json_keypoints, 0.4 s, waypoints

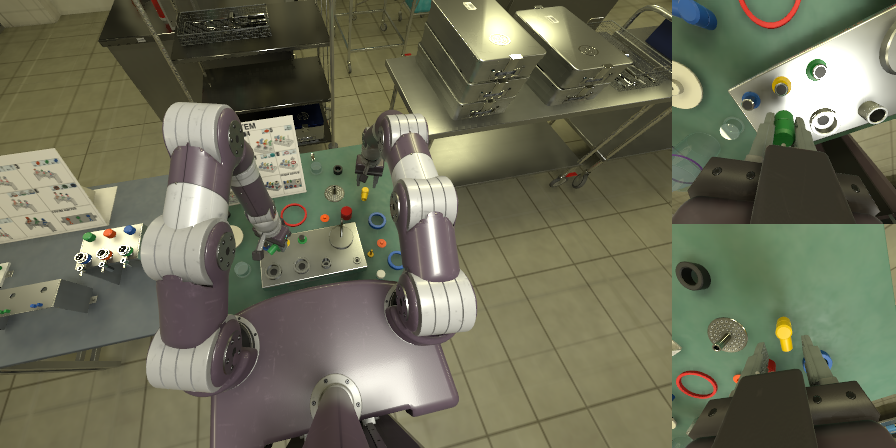R 570 -245 98, 1 0 -100, -34 -94 0, 49. L 367 103 123, 1 -1 -100, -57 -82 0, 28. Base. Camera 7 -13 889, 46 -9 -88, -20 -98 0
{"right": {"points": [569.5, -244.5, 218.1, 582.0, -212.2, 98.1, 558.3, -277.1, 98.1]}, "left": {"points": [365.8, 104.0, 242.5, 353.3, 83.9, 122.5, 380.6, 123.0, 122.6]}, "base": [0.0, 0.0, 0.000]}

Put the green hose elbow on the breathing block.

{"right": {"points": [569.8, -244.9, 217.8, 582.2, -212.5, 97.9, 558.6, -277.4, 97.8]}, "left": {"points": [393.2, 41.5, 242.7, 393.9, 22.6, 122.8, 394.0, 60.2, 122.7]}}
